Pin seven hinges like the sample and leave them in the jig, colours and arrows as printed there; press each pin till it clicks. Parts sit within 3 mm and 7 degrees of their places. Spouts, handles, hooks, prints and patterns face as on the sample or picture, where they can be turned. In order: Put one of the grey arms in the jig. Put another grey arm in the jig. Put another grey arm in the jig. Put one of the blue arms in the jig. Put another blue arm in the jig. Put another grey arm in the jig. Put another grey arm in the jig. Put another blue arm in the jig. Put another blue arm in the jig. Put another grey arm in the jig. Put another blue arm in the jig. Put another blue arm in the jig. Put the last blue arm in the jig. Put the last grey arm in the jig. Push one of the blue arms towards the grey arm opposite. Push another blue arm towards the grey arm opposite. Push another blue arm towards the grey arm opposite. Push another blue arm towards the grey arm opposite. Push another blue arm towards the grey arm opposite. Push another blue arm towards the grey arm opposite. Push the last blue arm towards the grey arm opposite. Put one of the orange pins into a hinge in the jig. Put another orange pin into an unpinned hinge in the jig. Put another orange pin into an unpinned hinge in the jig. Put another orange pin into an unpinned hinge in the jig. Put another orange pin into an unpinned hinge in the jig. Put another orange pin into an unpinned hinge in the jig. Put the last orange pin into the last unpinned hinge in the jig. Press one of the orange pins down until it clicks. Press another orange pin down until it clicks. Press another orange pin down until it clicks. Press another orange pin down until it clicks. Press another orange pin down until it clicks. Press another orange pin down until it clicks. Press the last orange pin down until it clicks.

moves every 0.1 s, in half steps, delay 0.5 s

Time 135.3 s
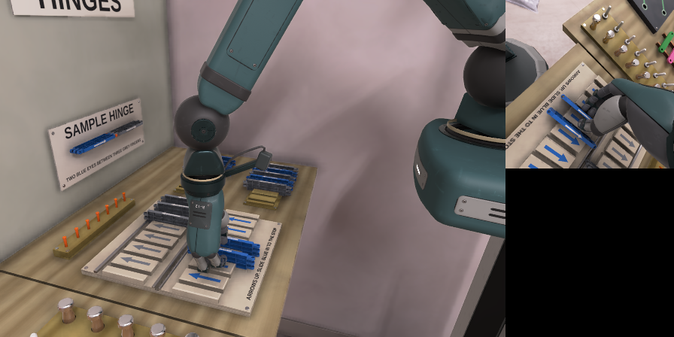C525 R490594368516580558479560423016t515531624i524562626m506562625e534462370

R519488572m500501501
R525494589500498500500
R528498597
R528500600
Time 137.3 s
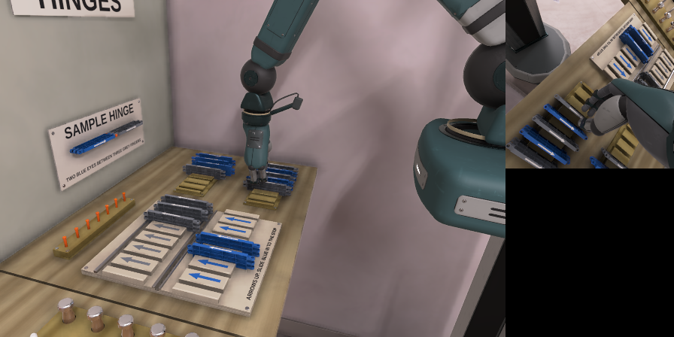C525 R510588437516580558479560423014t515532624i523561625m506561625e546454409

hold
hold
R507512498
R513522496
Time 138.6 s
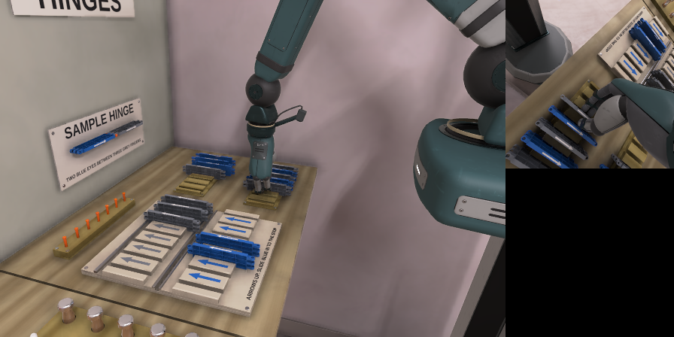C525 R513595438516580558479560423014t515532624i523561625m506561625e544458411

Ri501502500m501504501
R500502497
Rm501505502
Rt500505500i500497501m500499502
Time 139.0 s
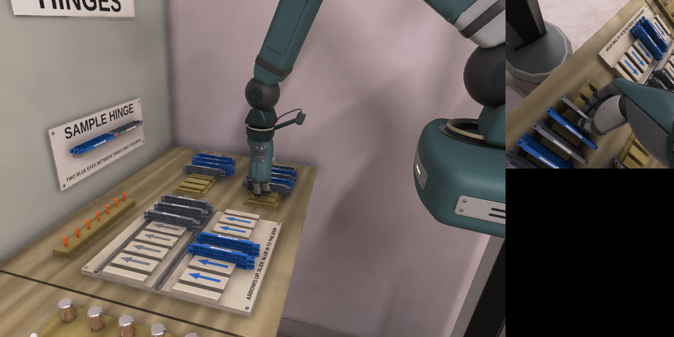C525 R513597437516580558479560423012t515532624i523560625m506559624e543459411

R500502500m500498501
R501504501t500505500i500496500m500496501
R501504504t500499500i500494500m500495500
Rt500499500m500501500
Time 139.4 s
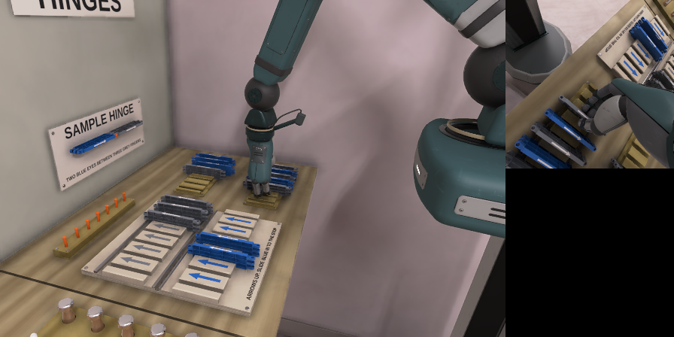C525 R512597436516580558479560423012t515532624i524560625m506558624e543459411

R500502503t500505499i500500499m500499499
Rt500510498i499500499m500498499
hold
hold
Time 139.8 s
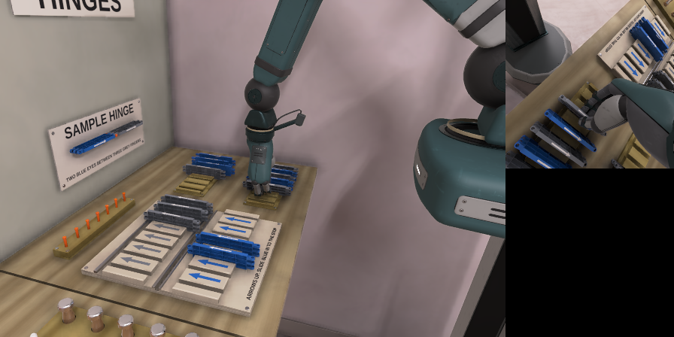C525 R512597436516580558479560423006t515535625i524556625m507556626e542459411

R500498500
R499494496i500498499
R498490493
R498484493
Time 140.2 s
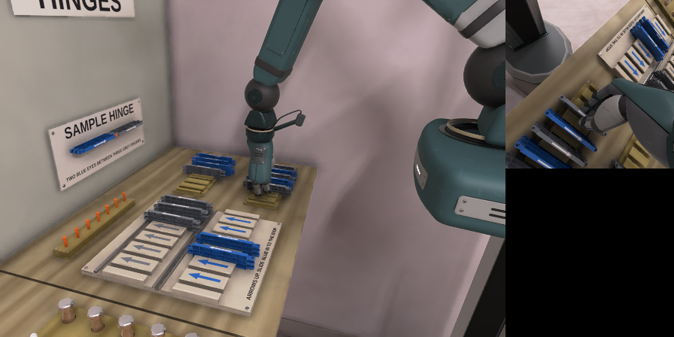C525 R512597436516580558479560423005t515535625i524556625m507555625e542459411

R498478493
R498472493t501505498m499496497
R490456487
R478446476500498500500
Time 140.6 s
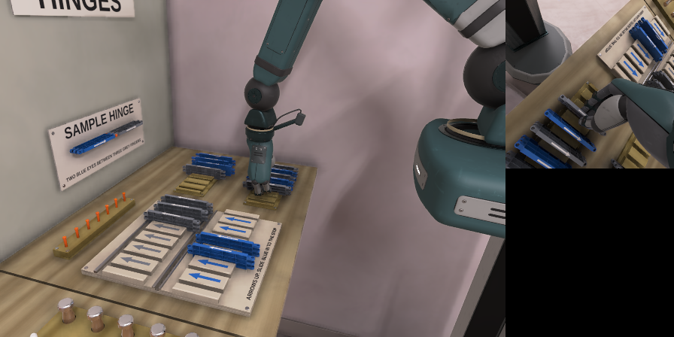C525 R512596436516580558479560423005t515536625i524556625m507556626e543459410

R457454453500496500500
R435472432500494500500
R424488420
R424498418500496500500
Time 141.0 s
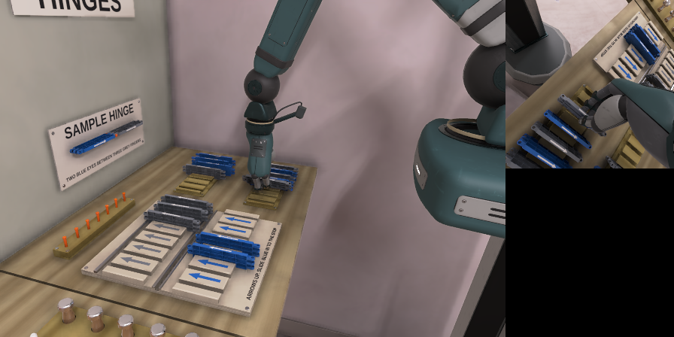C525 R512591434516580558479560423004t515537624i524556625m507556625e545456408

R424502418
R422502416500498500500
R422500416
R422500416
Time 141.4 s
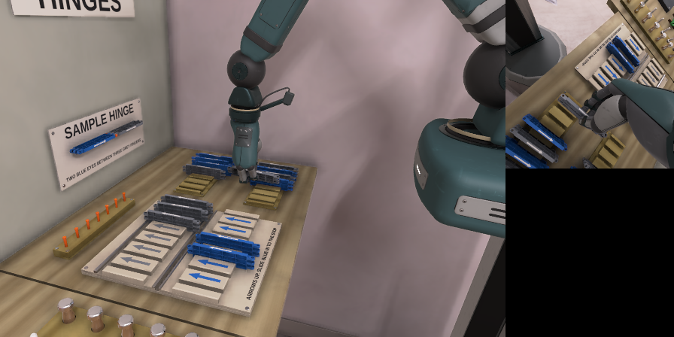C525 R501583423514580559481560422004t516537624i524556625m506555625e546452401

R421500418500502500500
R422502419500504500500
R422506419500506500500
R428512422500506503500i499497499m500497500
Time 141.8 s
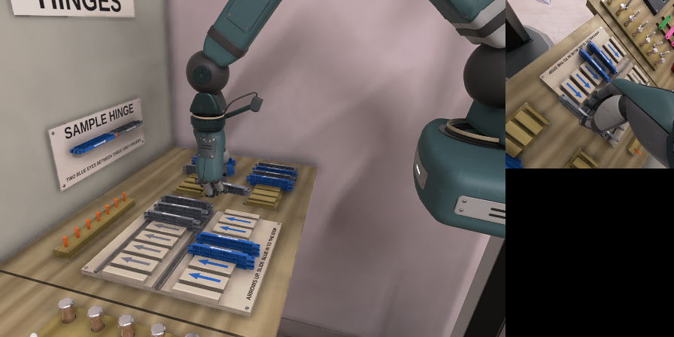C525 R485583405513580559483560422004t516537624i524556625m506555625e538457391

R447524443
R468532466
R486526486
R494514494500502500500
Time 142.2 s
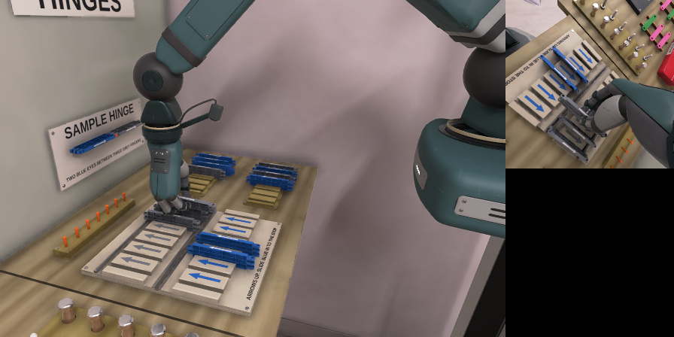C525 R468583388515580558481560422004t516537624i524556625m506555625e530465382

hold
hold
hold
hold
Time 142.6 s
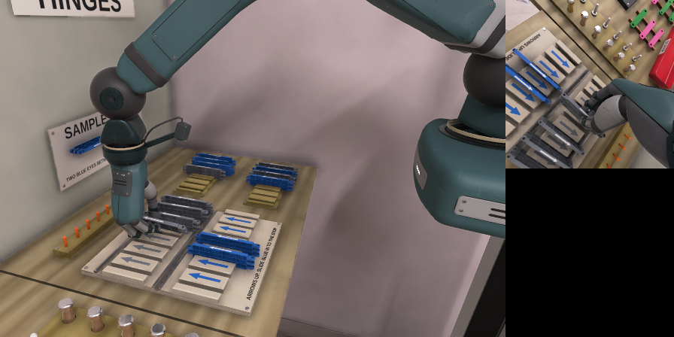C525 R458588377516580558479560423004t516537624i524556625m506555626e524476376

R503508511500492500500
R509518520500488500500
R509520520500492500500
R506514514t500504499m500496498
R503510508
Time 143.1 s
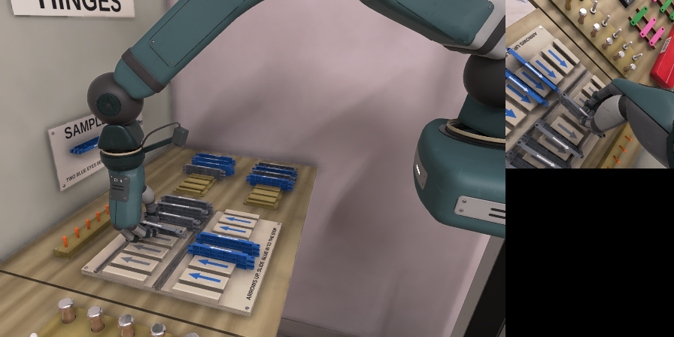C525 R458589377517580558479560423004t516537624i524556625m506555626e523477376

R501506504
R500502503
hold
hold
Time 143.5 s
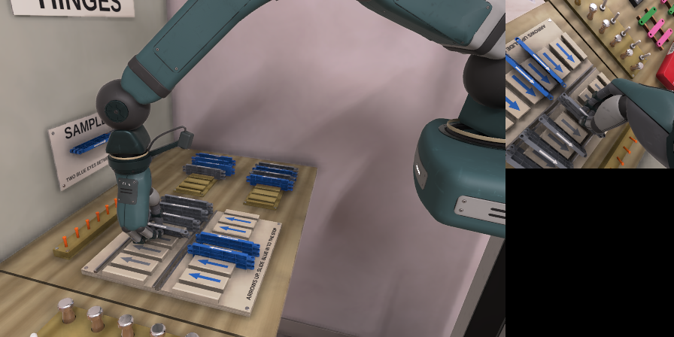C525 R459592380513580559483560422004t516537624i524556625m506555626e523478377

hold
R501500501t500502499i500499499m500498499
Rt500501500i500499500m500499500
R501500504500502500500t500498500i500502500m500502500
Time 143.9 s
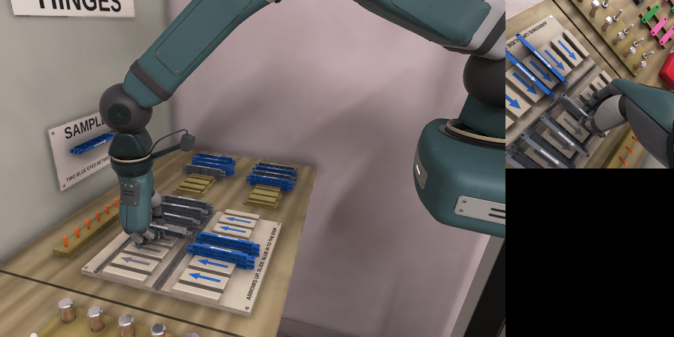C525 R459593381513580559483560422004t515536624i524556625m507555626e522478378

R502500507500504500500t500496500i500505500m500505500
R502500510500506500500t500494500i500506500m500509499
R502500510500506500500t500496500m500506499
R503500511500504500500
R503500511500504500500
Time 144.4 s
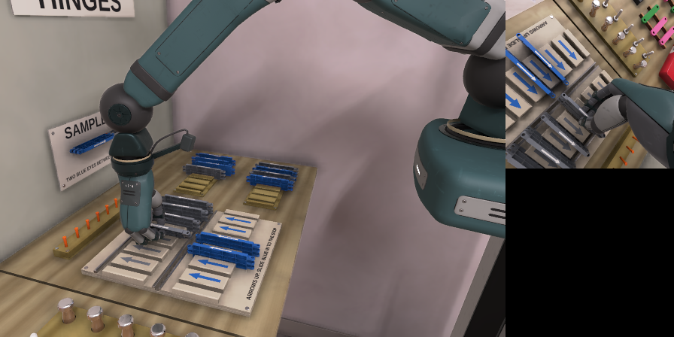C525 R459593381513580559483560422006t515536624i524556625m507555626e522478378

R502500510
R502502507
R501502504
hold
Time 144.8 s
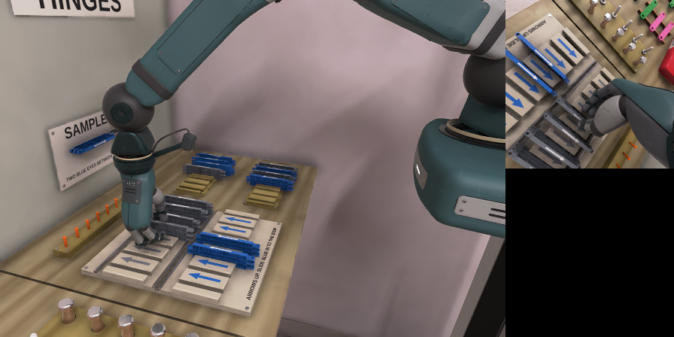C525 R460593383516580558480560423017t515530624i524562625m507563625e522478379

Rm499500501
hold
R500498500t500501500
R499492496t500507499i500497499m500498499
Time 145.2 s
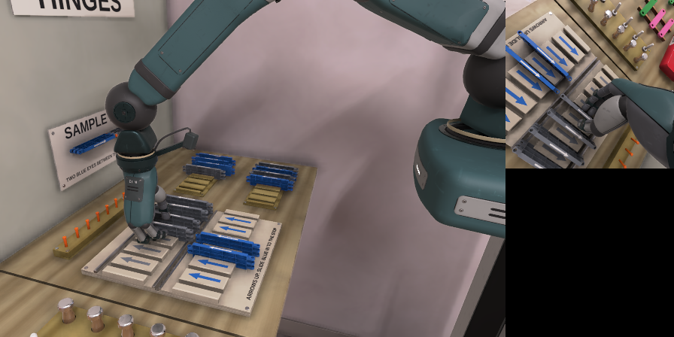C525 R460594385516580558479560423017t515530624i524563625m507563625e522478380

R497484492t501514496i499493498m500494497
R497476492t502520493i498490497m500491496
R499472499t499496501i500502501m500501501
R502474521i501505502
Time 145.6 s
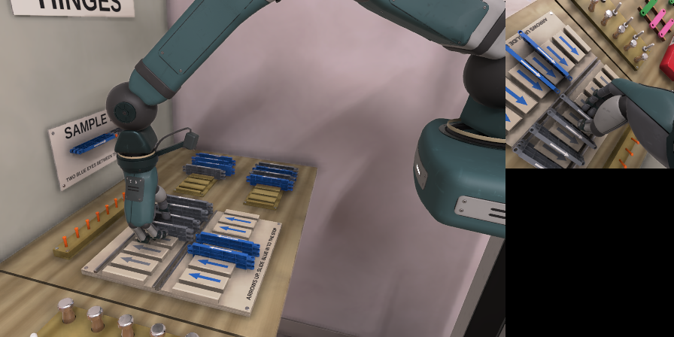C525 R460594385516580558479560423017t515530624i524563625m506562625e522478380

R505480547
R508488575
R508494592
R510498599
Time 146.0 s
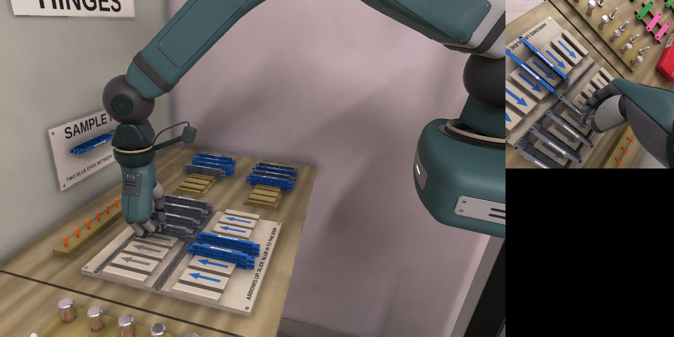C525 R460590384516580558479560423000t516545620i523556623m506556622e523476379

R511500600
R510500602
R510500602500502500500
R510500602
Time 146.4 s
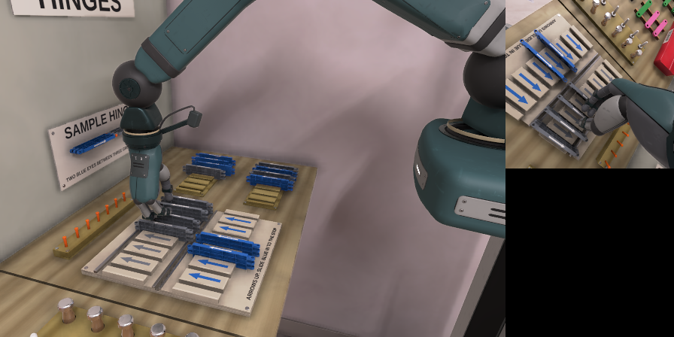C525 R461586395516580558479560423012t515533624i524561625m506561625e525473384

R510500602
R510500602
R510500599
R508502597
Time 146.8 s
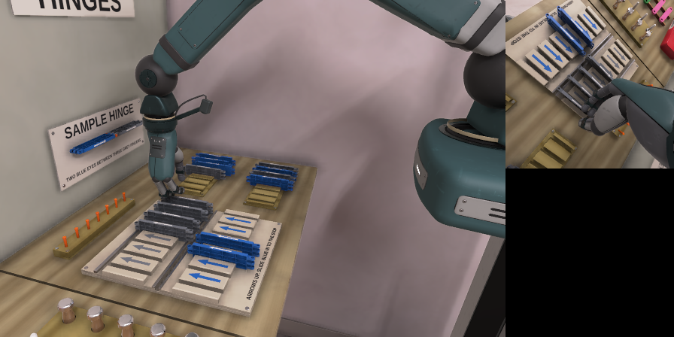C525 R463586417516580558479560423013t515533624i524561625m506561625e526473395

R508504592501498501500
R508512572
R505516549
R503512525500500500500
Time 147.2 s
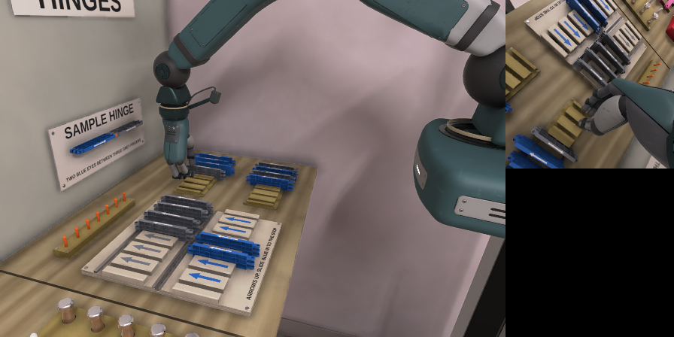C525 R466586438517580558478560423013t515533624i524561625m506561625e528476406

R500504511
R500502503
hold
hold
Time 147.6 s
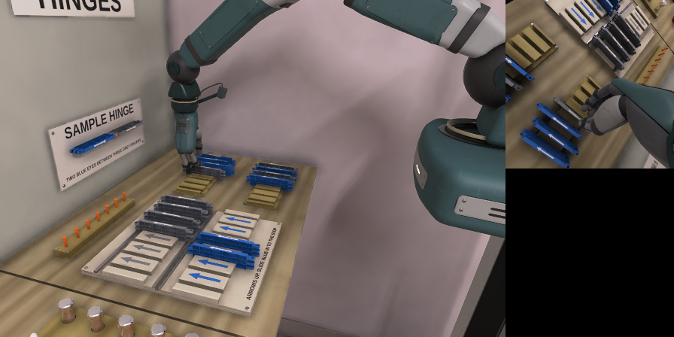C525 R467588455516580558478560423013t515533624i524561625m506561625e529480415

hold
R508510497
R514522494
R513526496
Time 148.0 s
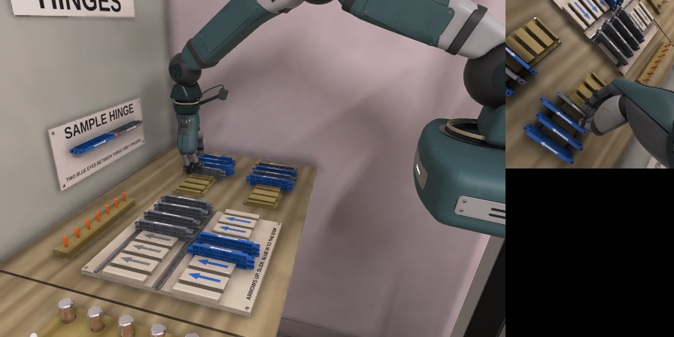C525 R468589458516580558479560423013t515533624i524561625m506561625e529483417

R507522498
R504520501
R503516500
R500510497
R499506496
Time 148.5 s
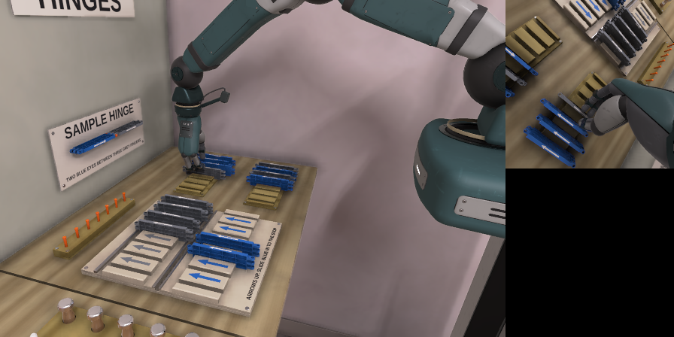C525 R469591457516580558478560423013t515533624i524561625m506561625e529482417

R497504492
R497502489
R498502490
Ri500501500m501504501
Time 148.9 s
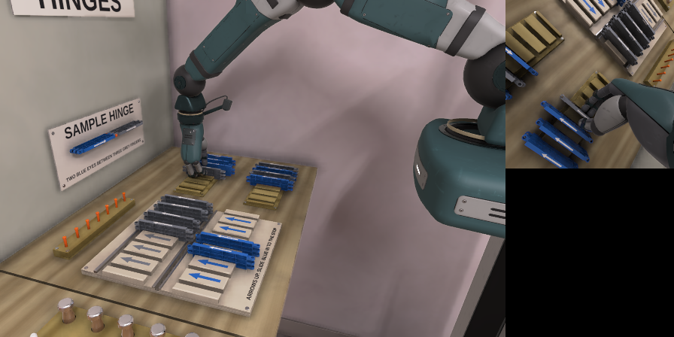C525 R470596457516580558478560423013t515533624i524561625m506561625e528484418

Rm501505502
hold
Rt500504500i500496500m500499502
R501504501m500497501
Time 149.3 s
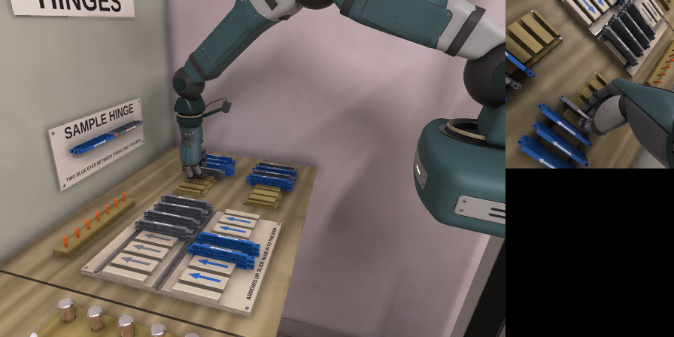C525 R470596456516580558478560423011t515533624i524560625m506558624e528485417

R501506504t500502500i500495500m500496500
Rt501499500i500495500m500495500
Ri500495500m500501500
Rt501504499i500500499m500500499
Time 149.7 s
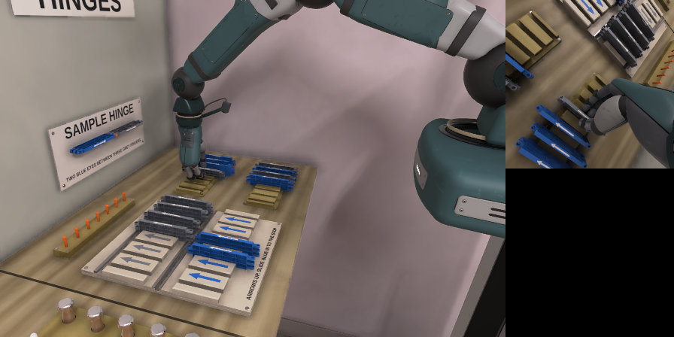C525 R469596455516580558478560423012t515533624i524561625m506558624e528484417

R500500503t501509498i500500499m500499499
hold
Rt500506498m500498499
Ri499498499
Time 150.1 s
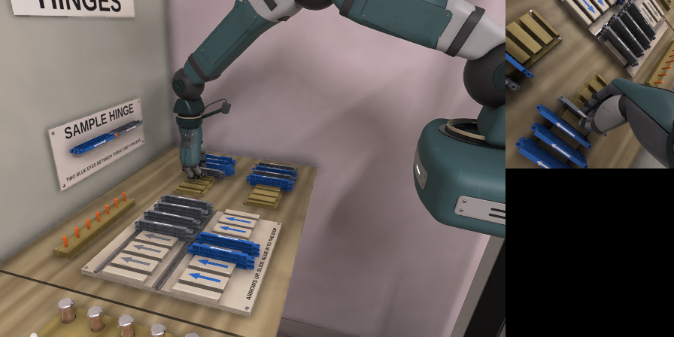C525 R469597456516580558478560423007t515533625i524555626m506554626e528485417

Rt500504499m500497499
hold
R501498499
R501494496
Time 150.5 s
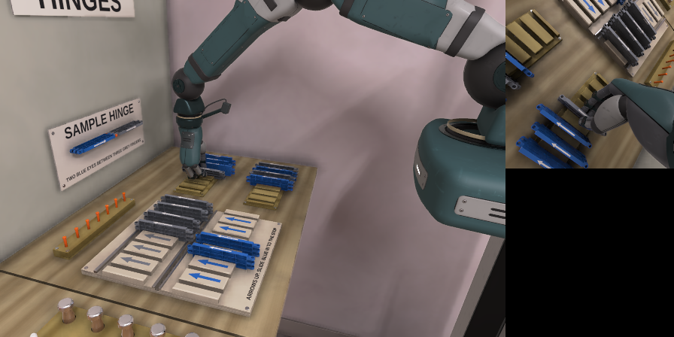C525 R469597456516580558478560423005t515536624i524556625m507555625e528485417

R500488494
R498484493
R497480494
R497472494
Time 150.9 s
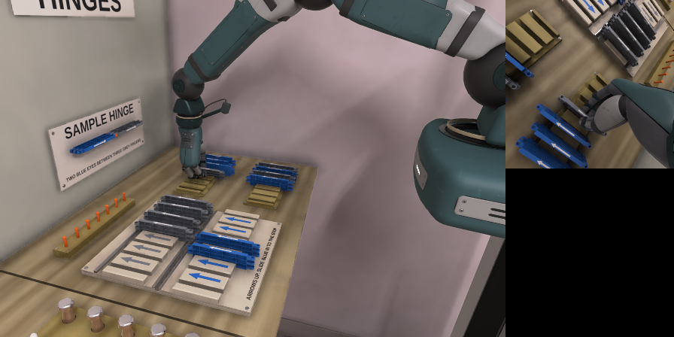C525 R469597456516580558479560423005t515535624i524555625m507555625e528485417

R497458486
R495448473
R491454444
R486470414
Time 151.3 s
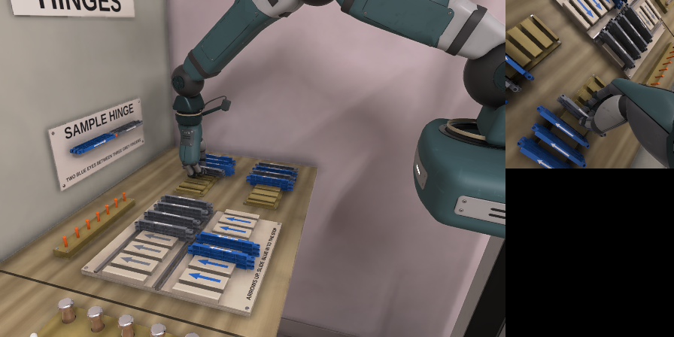C525 R469595454516580558478560423005t515536624i524555625m507555625e528483416

R484486398
R484494393
R484498393
R483500391
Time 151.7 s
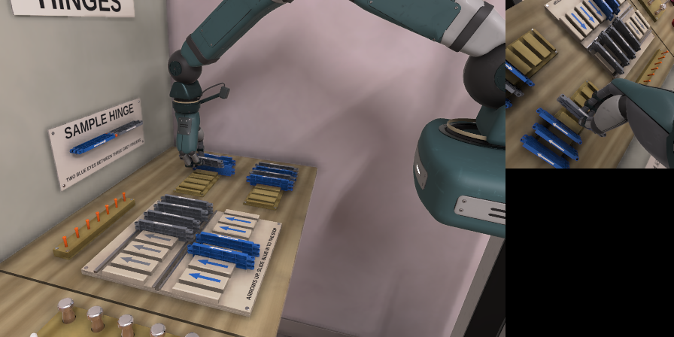C525 R468585450516580558478560423005t515536624i524555625m507555625e530478414

R483502391
R484500393
R484500393
R484500393500498500500
